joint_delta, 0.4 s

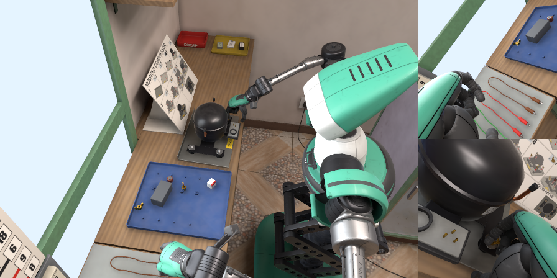R joints 87 106 -88 141 53 -57 57, 398 -347 863, -1 0 -100, 99 -17 -1, 28, tips 15 16 125, 15 73 125, 6 44 74, -10 40 66, -21 39 59. L joints 108 90 -76 100 105 -74 -17, 487 417 1038, 1 0 -100, -87 49 -1, 27, tips 16 -18 106, 17 -76 107, 6 -43 74, -10 -40 66, -21 -39 59. Torso joints 190. Base. Camera 374 719 1848, 9 -68 -73, -99 -14 0

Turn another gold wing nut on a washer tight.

R497468512439526513465501t500500500i501503500m500500500r500500500l501500500 Lt500500500i500501500m500500499r500500500l501500499 B500500500
